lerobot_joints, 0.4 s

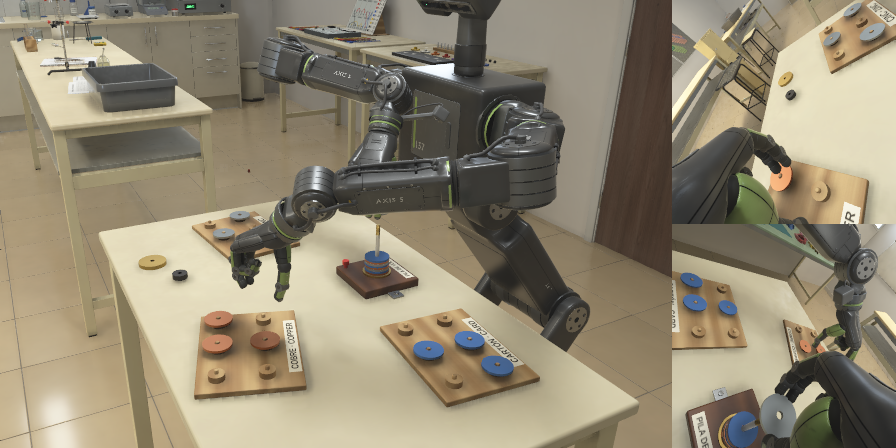R joints 107 7 -89 125 66 -77 86, 303 114 155, 3 2 -100, 77 64 3, 41, tips 15 18 125, 24 74 125, 6 74 125, -10 41 61, -21 40 55. L joints 98 47 -104 83 118 -47 -40, 570 188 88, 8 -3 -100, -45 89 -6, 55, tips 15 -12 125, 23 -82 126, 7 -82 126, -10 -40 66, -21 -39 59. Torso joints 409. Base. Camera 907 1089 605, -43 -81 -39, -89 46 0
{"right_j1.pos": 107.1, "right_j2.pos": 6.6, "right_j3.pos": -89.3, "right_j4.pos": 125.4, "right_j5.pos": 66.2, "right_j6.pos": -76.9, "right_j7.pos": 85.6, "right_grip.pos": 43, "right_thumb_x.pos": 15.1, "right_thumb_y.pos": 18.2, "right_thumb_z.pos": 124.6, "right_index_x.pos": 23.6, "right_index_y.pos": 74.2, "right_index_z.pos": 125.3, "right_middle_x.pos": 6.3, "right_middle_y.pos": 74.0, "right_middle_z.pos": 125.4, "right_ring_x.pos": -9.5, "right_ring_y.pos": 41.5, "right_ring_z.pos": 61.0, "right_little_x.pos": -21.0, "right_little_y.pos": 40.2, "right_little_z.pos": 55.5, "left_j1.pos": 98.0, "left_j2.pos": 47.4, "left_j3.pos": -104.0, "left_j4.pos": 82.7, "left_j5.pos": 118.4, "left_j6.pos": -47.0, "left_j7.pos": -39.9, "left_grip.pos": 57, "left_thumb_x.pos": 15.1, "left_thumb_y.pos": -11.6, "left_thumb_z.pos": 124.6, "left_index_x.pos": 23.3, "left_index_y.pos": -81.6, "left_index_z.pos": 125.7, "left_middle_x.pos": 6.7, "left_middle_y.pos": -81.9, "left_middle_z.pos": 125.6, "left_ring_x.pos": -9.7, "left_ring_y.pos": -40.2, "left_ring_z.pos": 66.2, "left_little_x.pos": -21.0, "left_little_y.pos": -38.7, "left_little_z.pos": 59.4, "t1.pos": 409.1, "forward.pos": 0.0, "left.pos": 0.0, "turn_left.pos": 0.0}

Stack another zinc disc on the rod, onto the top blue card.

{"right_j1.pos": 107.1, "right_j2.pos": 6.5, "right_j3.pos": -89.2, "right_j4.pos": 125.3, "right_j5.pos": 66.2, "right_j6.pos": -76.9, "right_j7.pos": 85.7, "right_grip.pos": 27, "right_thumb_x.pos": 15.0, "right_thumb_y.pos": 21.9, "right_thumb_z.pos": 124.0, "right_index_x.pos": 23.7, "right_index_y.pos": 71.9, "right_index_z.pos": 124.4, "right_middle_x.pos": 6.3, "right_middle_y.pos": 72.0, "right_middle_z.pos": 125.4, "right_ring_x.pos": -9.6, "right_ring_y.pos": 41.5, "right_ring_z.pos": 61.0, "right_little_x.pos": -21.2, "right_little_y.pos": 40.0, "right_little_z.pos": 55.1, "left_j1.pos": 95.3, "left_j2.pos": 39.2, "left_j3.pos": -106.0, "left_j4.pos": 66.5, "left_j5.pos": 117.4, "left_j6.pos": -43.7, "left_j7.pos": -29.7, "left_grip.pos": 58, "left_thumb_x.pos": 15.2, "left_thumb_y.pos": -11.5, "left_thumb_z.pos": 124.7, "left_index_x.pos": 23.4, "left_index_y.pos": -81.8, "left_index_z.pos": 125.4, "left_middle_x.pos": 6.7, "left_middle_y.pos": -81.0, "left_middle_z.pos": 125.1, "left_ring_x.pos": -10.5, "left_ring_y.pos": -39.9, "left_ring_z.pos": 65.8, "left_little_x.pos": -20.7, "left_little_y.pos": -38.6, "left_little_z.pos": 59.3, "t1.pos": 409.3, "forward.pos": 0.1, "left.pos": 0.0, "turn_left.pos": 0.0}
